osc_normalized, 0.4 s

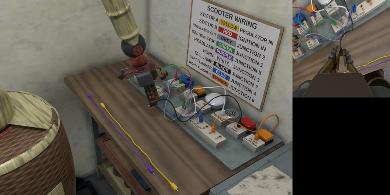R -34 -586 128, -3 -34 -94, -77 61 -20, 11. Base. Camera -707 133 806, 58 -59 -56, -71 -71 0

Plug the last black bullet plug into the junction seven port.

[-0.411, -0.070, 0.097, -0.223, 0.319, 0.113, 1.00, 0.000, 0.000, 0.000]
